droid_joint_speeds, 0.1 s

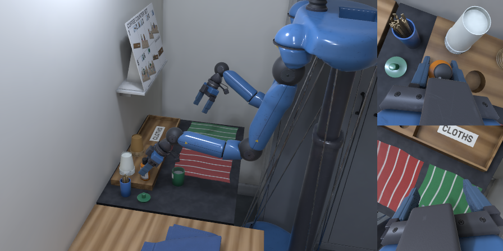R joints 11 5 115 23 -101 -46, 515 -210 182, 35 33 -88, 69 -73 0, 94. L joints 4 9 88 -9 -60 16, 619 284 78, 58 18 -80, 30 -95 0, 43. Torso joints 746. Base. Camera 8 1572 1101, 27 -83 -49, -94 -33 4

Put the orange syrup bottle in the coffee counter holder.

[0.00, 0.00, 0.00, 0.00, 0.00, 0.00, 0.00, 0.00, 0.00, 0.00, 0.00, 0.00, 0.00, 0.32, 0.000, 0.000, 0.000, 0.00]
